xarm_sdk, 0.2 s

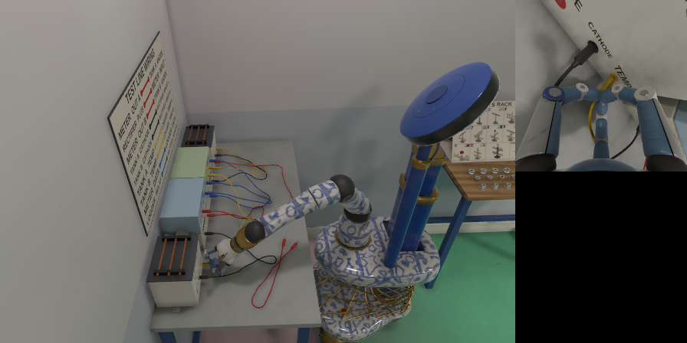R 655 261 36, 67 -6 -74, 28 -90 33, 0, tips 0 -10 133, 5 2 130, -7 5 134. Base. Camera 459 1096 1134, 1 -78 -63, -100 1 -3
arm.set_servo_cartesian([654.8, 261.4, 35.6, 155.6, -36.1, 32.2])
arm.set_gripper_position(2)
arm.move_thumb(0.0, -9.6, 133.0)
arm.move_index(5.3, 2.4, 130.4)
arm.move_middle(-7.3, 5.2, 133.7)
base.move(0.0, 0.0, 0.0)

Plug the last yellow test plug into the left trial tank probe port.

arm.set_servo_cartesian([664.3, 260.1, 35.5, 155.5, -36.3, 32.2])
arm.set_gripper_position(0)
arm.move_thumb(0.0, 1.9, 124.5)
arm.move_index(-5.8, -3.4, 121.2)
arm.move_middle(8.5, -4.7, 120.2)
base.move(0.2, 0.0, 0.0)
